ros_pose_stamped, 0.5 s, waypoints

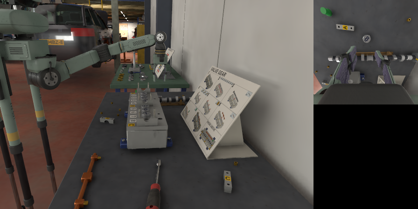R 818 215 148, 0 -1 -100, 100 1 0, 51. Base. Camera 681 -1053 418, 9 94 -33, 100 -9 2
pose: {position: {x: 0.8178, y: 0.2150, z: 0.1477}, orientation: {x: 0.705, y: 0.709, z: -0.004, w: 0.001}}
gripper: {position: 0.0505}
base: {forward: 0.0000, left: 0.0000, turn_left: 0.000}

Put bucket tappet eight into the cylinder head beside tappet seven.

pose: {position: {x: 0.8219, y: 0.2323, z: 0.0632}, orientation: {x: 0.705, y: 0.709, z: 0.000, w: 0.001}}
base: {forward: 0.0001, left: -0.0002, turn_left: 0.000}
